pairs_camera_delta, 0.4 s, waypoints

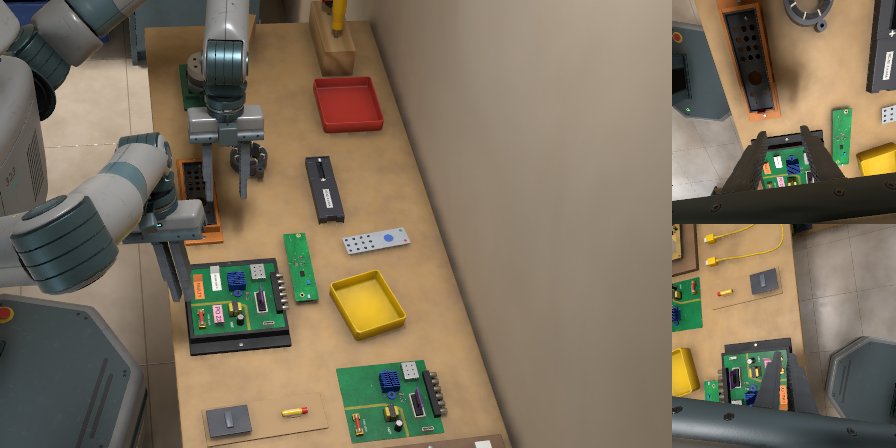R -253 112 1633, 14 82 56, -99 6 16, 9. L -200 -59 1807, -6 81 58, 98 -7 19, 50. Camera 2207, 10 -67 -73

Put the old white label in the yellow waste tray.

R: position x=+18 y=-42 z=+63 rotation rx=-2.8 ry=+30.0 rz=+20.1 grip=+1 | L: position x=+14 y=-100 z=+74 rotation rx=+6.4 ry=-0.4 rz=+1.3
